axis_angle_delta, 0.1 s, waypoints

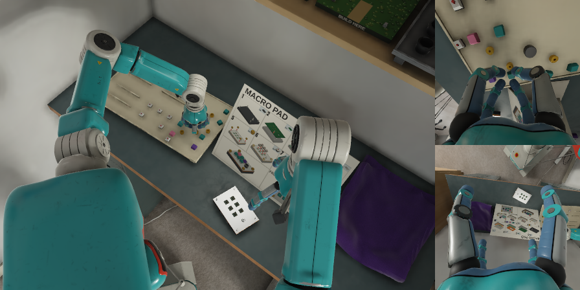R 419 35 559, 0 0 -100, -1 100 0, 126, tips 0 -73 123, 72 0 123, 0 72 123, -72 0 123. L 341 514 83, -1 0 -100, 29 96 0, 19, tips 0 18 122, 14 0 122, 0 -14 122, -14 0 122. Base. Camera 194 -184 1245, 15 46 -88, 97 -25 4

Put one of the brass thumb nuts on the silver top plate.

right position: 0.0 0.0 0.0; rotation: -0.06 -0.09 0.99 0.8
left position: 0.2 -0.2 -0.4; rotation: 0.78 -0.29 -0.55 0.1; gripper: 1.1; thumb: 0.0 -0.4 -0.1; index: -0.6 0.0 -0.2; middle: 0.0 0.6 -0.2; ring: 0.6 0.0 -0.2
base: 0.0 0.0 0.0
